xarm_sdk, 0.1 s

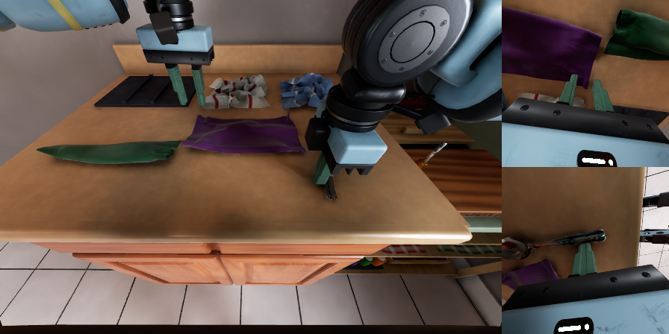R 425 -127 918, 0 -1 -100, -100 2 0, 0. L 589 128 985, 0 3 -100, 4 100 3, 30. Base. Head 0 49. Camera 235 0 1159, 66 0 -75, 0 -100 0
right.set_servo_cartesian([424.6, -127.1, 918.1, 179.9, -0.3, -91.1])
right.set_gripper_position(0)
left.set_servo_cartesian([588.6, 128.3, 985.0, 178.5, 0.0, 177.7])
left.set_gripper_position(231)
base.move(0.0, 0.0, 0.0)
head.move(0.0, 48.6)

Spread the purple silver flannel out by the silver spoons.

right.set_servo_cartesian([423.7, -137.0, 917.6, 179.9, -0.4, -91.1])
right.set_gripper_position(16)
left.set_servo_cartesian([588.7, 128.3, 984.7, 178.5, 0.0, 177.7])
base.move(0.0, -0.1, 0.0)
head.move(0.2, 48.6)
